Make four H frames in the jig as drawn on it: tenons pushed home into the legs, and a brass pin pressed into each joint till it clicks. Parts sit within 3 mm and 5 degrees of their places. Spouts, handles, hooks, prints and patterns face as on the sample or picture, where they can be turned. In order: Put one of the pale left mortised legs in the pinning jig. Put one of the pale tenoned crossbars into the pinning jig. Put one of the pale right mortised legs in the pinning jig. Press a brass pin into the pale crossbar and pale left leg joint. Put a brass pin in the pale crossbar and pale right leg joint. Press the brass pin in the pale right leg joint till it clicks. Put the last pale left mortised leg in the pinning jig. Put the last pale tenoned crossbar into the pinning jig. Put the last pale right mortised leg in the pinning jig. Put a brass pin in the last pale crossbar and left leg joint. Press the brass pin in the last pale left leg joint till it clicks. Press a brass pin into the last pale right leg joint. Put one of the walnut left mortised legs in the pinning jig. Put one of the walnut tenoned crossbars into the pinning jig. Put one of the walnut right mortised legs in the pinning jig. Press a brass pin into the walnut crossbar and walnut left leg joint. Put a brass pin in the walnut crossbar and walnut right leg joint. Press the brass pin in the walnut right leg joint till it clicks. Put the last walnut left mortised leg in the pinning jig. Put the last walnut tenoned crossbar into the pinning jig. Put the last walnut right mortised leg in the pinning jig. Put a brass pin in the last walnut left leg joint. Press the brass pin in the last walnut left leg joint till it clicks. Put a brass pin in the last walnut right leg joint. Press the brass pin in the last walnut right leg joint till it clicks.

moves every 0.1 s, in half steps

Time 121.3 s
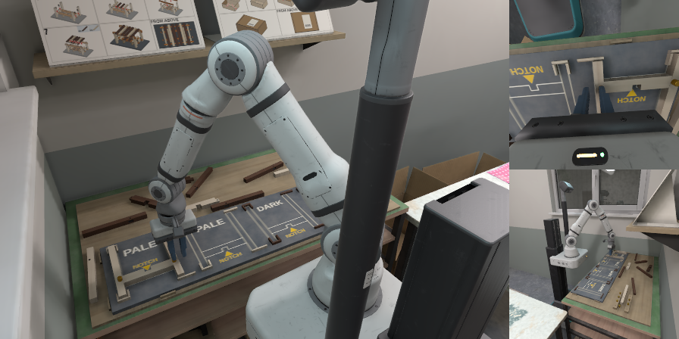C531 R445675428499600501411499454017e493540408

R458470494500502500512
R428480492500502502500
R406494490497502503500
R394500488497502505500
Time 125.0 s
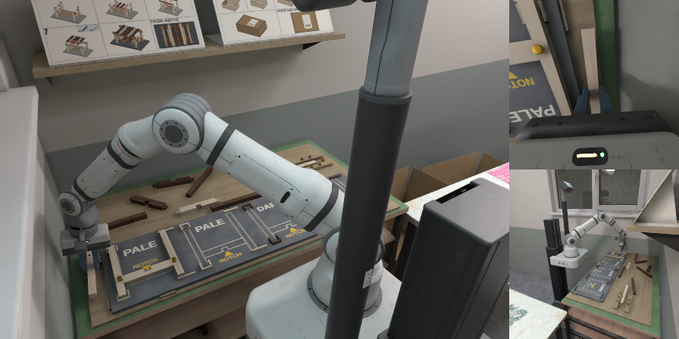C531 R386678421489599496410489459016e465568405

R514436503500484498500
R519454506502474499500
R525478508504466499500
R528494511504460501500
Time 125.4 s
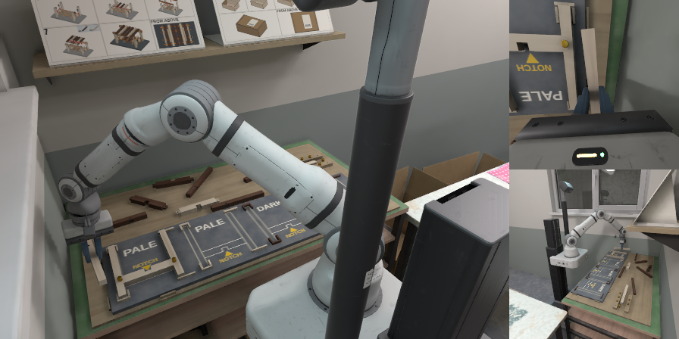C531 R390671422490599496418490444016e470561405

R530498511504460501500
R530500511504460499500
R529500509504460499500
R528500511504460499500
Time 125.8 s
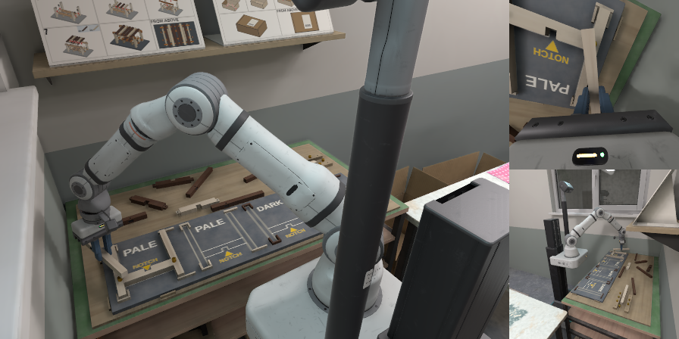C531 R396671424492600497439492421016e473558406

R530498511504460501500
R530498511504460501500
R530498511504460501500
R530500511504460499500
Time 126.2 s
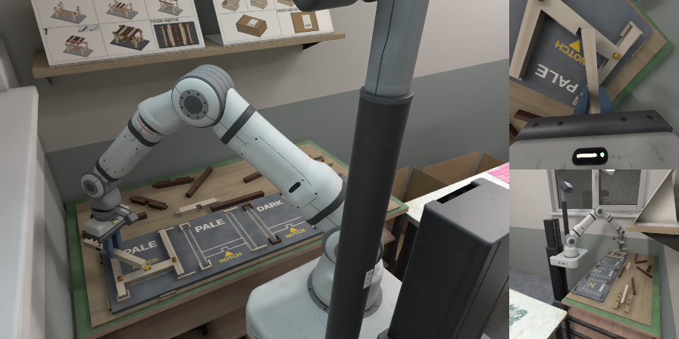C531 R402671427492600497464495407016e476555407

R528500511504460499500
R531500509502460499500
R530500511502460499500
R530500511502460500500
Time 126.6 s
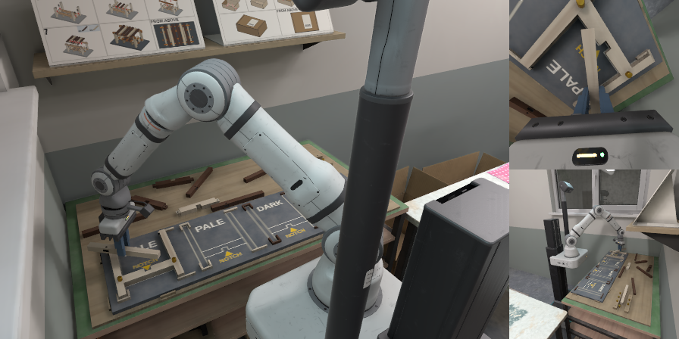C531 R408671429493600498492497400016e478552408

R528498511504460501500
R531498509504460501500
R531500509504460499500
R528500511502460499500
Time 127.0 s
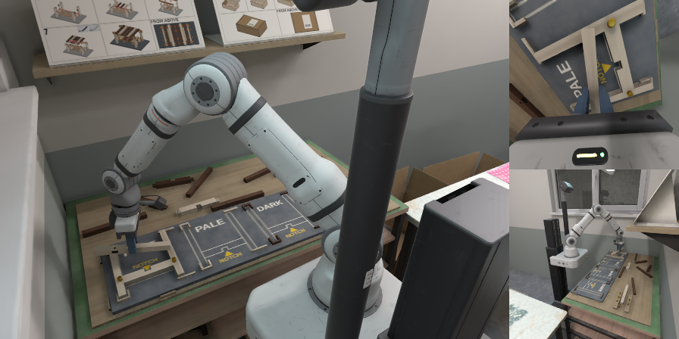C531 R415671431494600498521500402016e481549409

R528498511502460499500
R530498511502460499500
R530500511502460499500
R530500511502460500500
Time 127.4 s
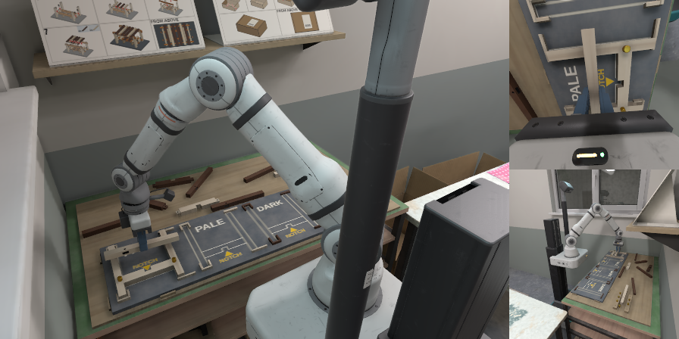C531 R420671433495600498547501412016e484547410

R530500511502460500500
R530498511502460500500
R528498511502460499500
R528498511502460499500
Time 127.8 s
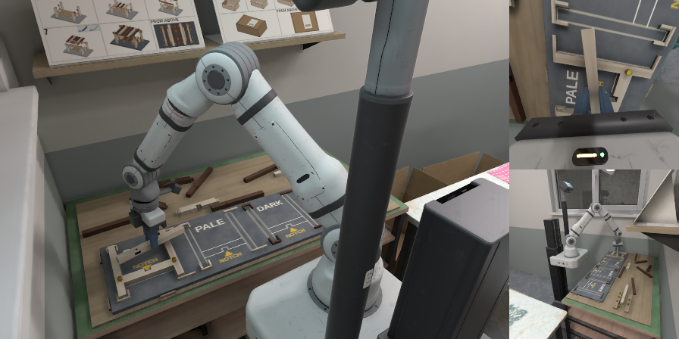C531 R426671435496600499570502429016e487545411

R531500509502460499500
R530500511502460499500
R530500511502460499500
R528498511502460500500
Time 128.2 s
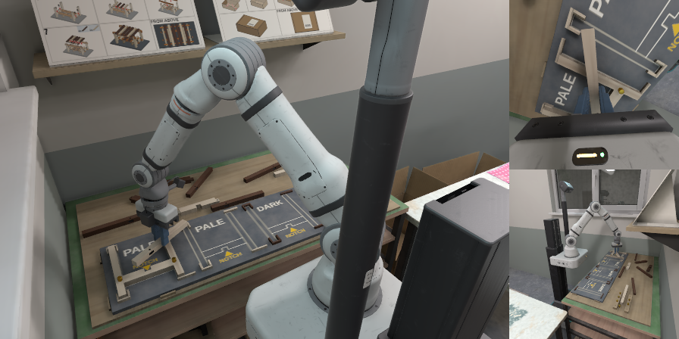C531 R432671437497600499586502449016e490543412

R530500511502460500500
R530500511502460499500
R530500511502460499500
R529498509502460499500
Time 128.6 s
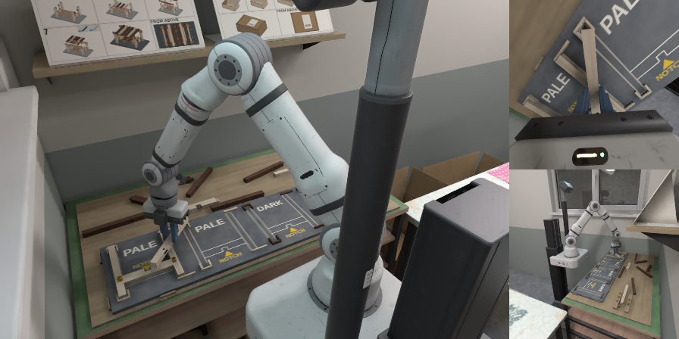C531 R439671440497600500598503478016e493542413

R528498511500460498500
R528500511500460498500
R530500511500460498500
R531500509502460500500
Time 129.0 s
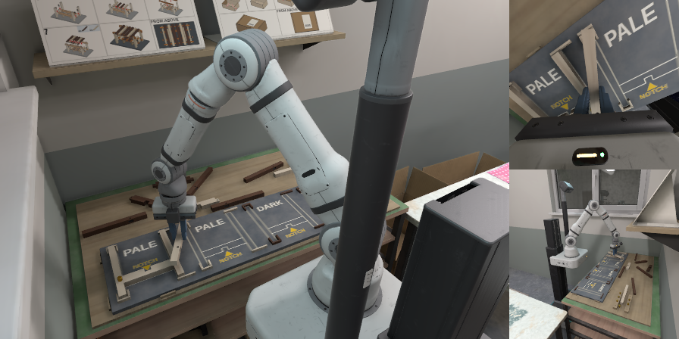C531 R445671442499600500600501507016e495540414

R530498511502460500500
R528500511500460498500
R528504511500460498500
R526512510500464498500
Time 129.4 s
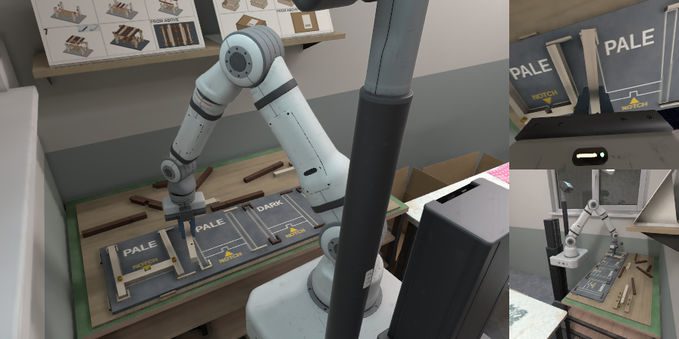C531 R450671444499600500595501531016e498539415

R523520507500472500500
R516524504500480500500
R508524502500488500500
R504516501
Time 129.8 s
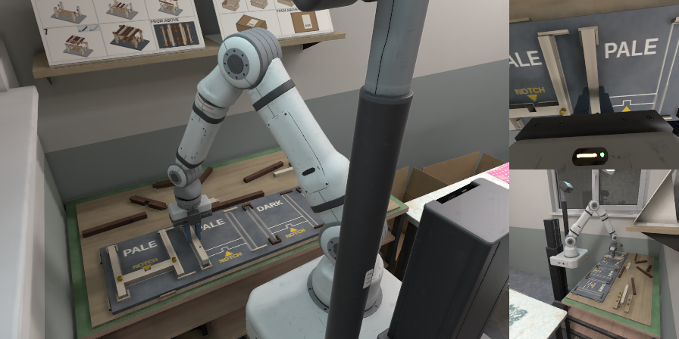C531 R453676445499600500589500546016e497540417

hold
R500502500
hold
hold
R500500500
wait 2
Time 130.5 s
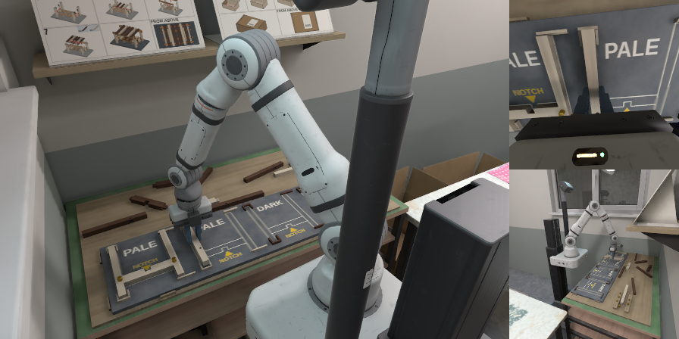C531 R453677445499600500589500546016e496541418

R500504500
R498508500500500498500
R498512500
R498514500
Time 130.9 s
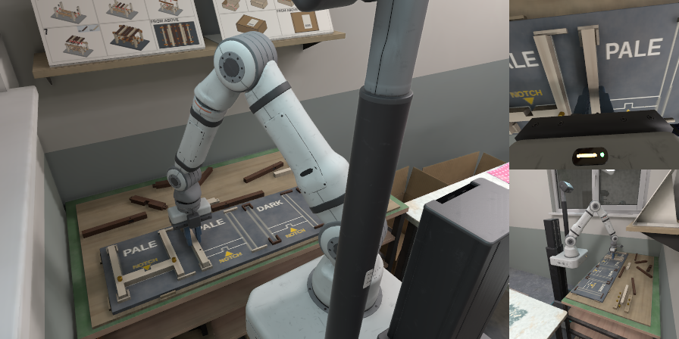C531 R453679445500600501589500546016e495542418

R500512500
R500510500500500500510
hold
R500502500
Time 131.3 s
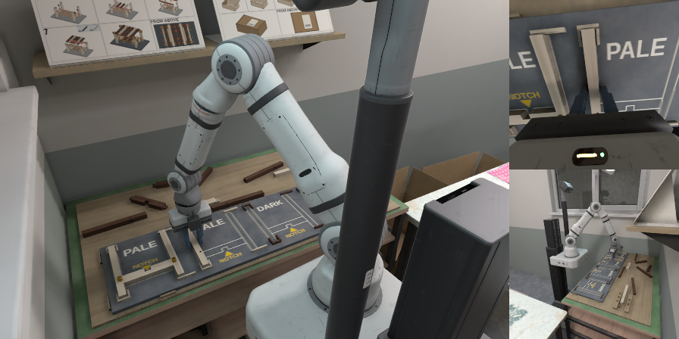C531 R453680445500600501589500546026e494543419

hold
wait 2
R500486500
R500474502
R500468508500506500500
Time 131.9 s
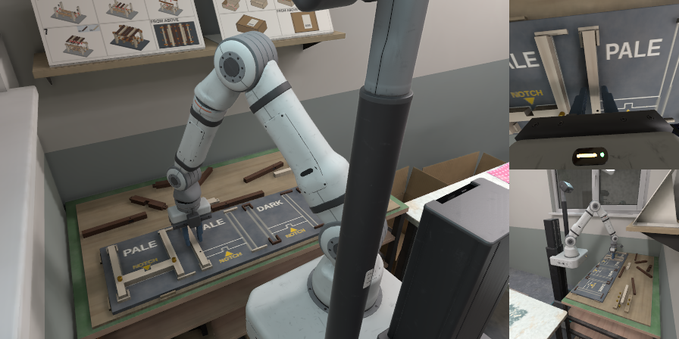C531 R453677445500600501589500546026e495542418

R498474516500516500511
R496484528500526500500
R494494536500534500500
R493500539500538500500
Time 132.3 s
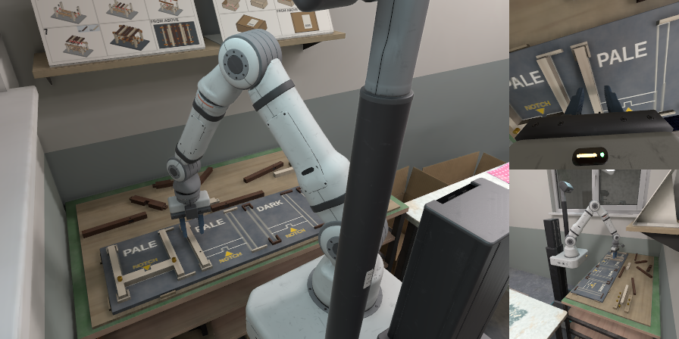C531 R452674451500600500596500528037e497541420

R491500541500538500500
R492500541500538500500
R492500541502540500500
R493500539502540500500
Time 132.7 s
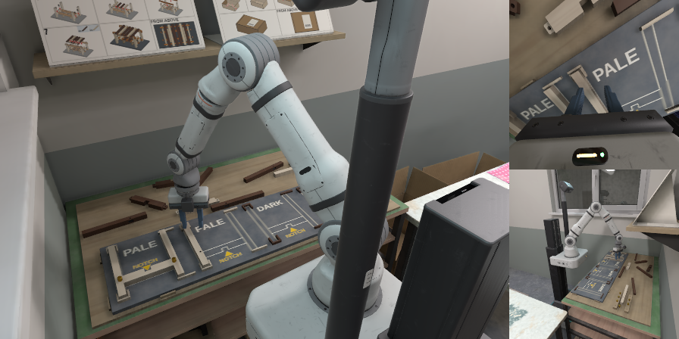C531 R450675459500600501600500500037e496544424

R491498539500538500500
R492498541500538500500
R492500541500538500500
R493500539500538500500
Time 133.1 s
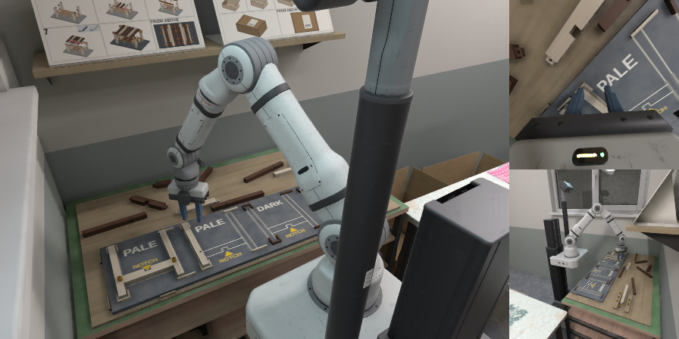C531 R449674467500600500597500477037e496546428

R493500539500540500500
R492500541502540500500
R491500541502538500500
R492498541500538500500
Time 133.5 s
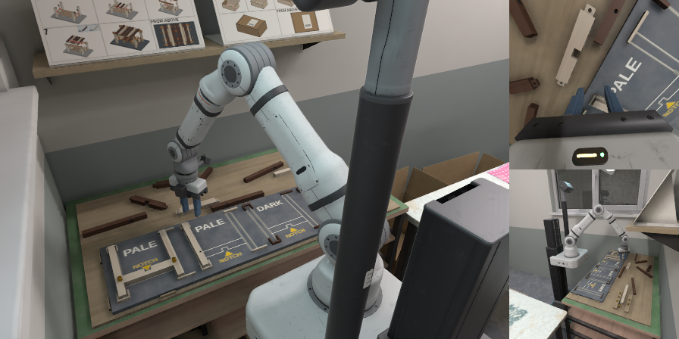C531 R447674475500600501587500451037e495549432

R492500541500538500500
R492500541500540500500
R493500539500540500500
R493500539502538500500
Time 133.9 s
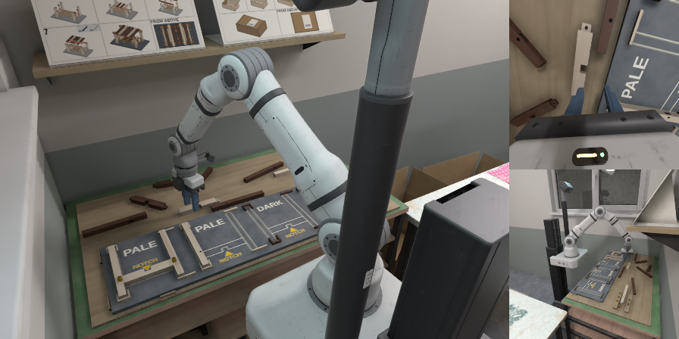C531 R445674484500600500568500426037e494553437

R491502539502536500500
R492506535500534500500
R495510532500530502500
R497512520500520500500
